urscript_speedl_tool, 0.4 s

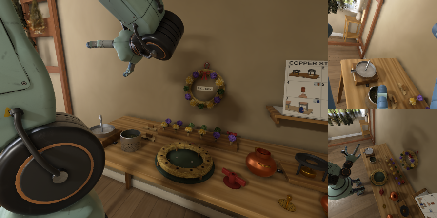R -165 -42 540, -64 7 76, 76 15 63, 142, tips 0 -82 147, 71 41 147, -71 41 147. Base. Camera 456, 1 28 96, 100 -3 0

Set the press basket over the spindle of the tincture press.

speedl(in_tool([0.000, 0.000, 0.000, 0.00, 0.00, 0.00]), a=5)
rq_move(0)
set_thumb([0.000, 0.000, 0.000])
set_index([0.000, 0.000, 0.000])
set_middle([0.000, 0.000, 0.000])
set_base([0.120, 0.165, -0.001])
